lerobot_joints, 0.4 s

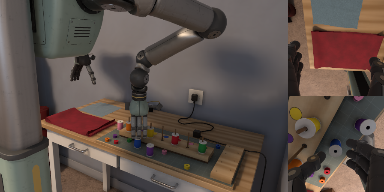R joints 79 31 -122 120 -61 -27 -42, 331 -148 79, 0 -1 -100, -81 -59 1, 39, tips 0 -29 145, 23 27 147, 0 28 147, -23 27 146. L joints 102 55 -120 108 -68 0 -128, 480 319 213, 0 0 -100, 0 -100 0, 126, tips 0 76 145, 23 -74 147, 0 -74 147, -23 -74 147. Torso joints 825. Base. Camera -423 -632 501, 82 50 -28, 53 -85 3
{"right_j1.pos": 78.7, "right_j2.pos": 31.3, "right_j3.pos": -122.4, "right_j4.pos": 119.7, "right_j5.pos": -60.6, "right_j6.pos": -26.9, "right_j7.pos": -42.1, "right_grip.pos": 31, "right_thumb_x.pos": 0.0, "right_thumb_y.pos": -29.0, "right_thumb_z.pos": 144.6, "right_index_x.pos": 23.0, "right_index_y.pos": 27.4, "right_index_z.pos": 146.6, "right_middle_x.pos": 0.0, "right_middle_y.pos": 27.8, "right_middle_z.pos": 146.7, "right_ring_x.pos": -23.0, "right_ring_y.pos": 27.5, "right_ring_z.pos": 146.4, "left_j1.pos": 101.6, "left_j2.pos": 54.8, "left_j3.pos": -120.1, "left_j4.pos": 108.4, "left_j5.pos": -68.4, "left_j6.pos": -0.1, "left_j7.pos": -128.2, "left_grip.pos": 100, "left_thumb_x.pos": 0.0, "left_thumb_y.pos": 75.7, "left_thumb_z.pos": 144.9, "left_index_x.pos": 23.0, "left_index_y.pos": -74.1, "left_index_z.pos": 146.5, "left_middle_x.pos": 0.0, "left_middle_y.pos": -74.1, "left_middle_z.pos": 146.5, "left_ring_x.pos": -23.0, "left_ring_y.pos": -74.1, "left_ring_z.pos": 146.5, "t1.pos": 824.7, "forward.pos": 0.0, "left.pos": 0.0, "turn_left.pos": 0.0}

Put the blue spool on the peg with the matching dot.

{"right_j1.pos": 77.0, "right_j2.pos": 31.0, "right_j3.pos": -122.7, "right_j4.pos": 117.3, "right_j5.pos": -58.6, "right_j6.pos": -27.5, "right_j7.pos": -44.4, "right_grip.pos": 26, "right_thumb_x.pos": 0.0, "right_thumb_y.pos": -24.0, "right_thumb_z.pos": 144.6, "right_index_x.pos": 23.0, "right_index_y.pos": 22.4, "right_index_z.pos": 146.6, "right_middle_x.pos": 0.0, "right_middle_y.pos": 22.8, "right_middle_z.pos": 146.7, "right_ring_x.pos": -23.0, "right_ring_y.pos": 22.5, "right_ring_z.pos": 146.4, "left_j1.pos": 101.6, "left_j2.pos": 54.8, "left_j3.pos": -120.1, "left_j4.pos": 108.3, "left_j5.pos": -68.4, "left_j6.pos": -0.1, "left_j7.pos": -128.2, "left_grip.pos": 100, "left_thumb_x.pos": 0.0, "left_thumb_y.pos": 75.8, "left_thumb_z.pos": 144.9, "left_index_x.pos": 23.0, "left_index_y.pos": -74.1, "left_index_z.pos": 146.5, "left_middle_x.pos": 0.0, "left_middle_y.pos": -74.1, "left_middle_z.pos": 146.5, "left_ring_x.pos": -23.0, "left_ring_y.pos": -74.1, "left_ring_z.pos": 146.5, "t1.pos": 824.7, "forward.pos": 0.1, "left.pos": 0.1, "turn_left.pos": 0.0}
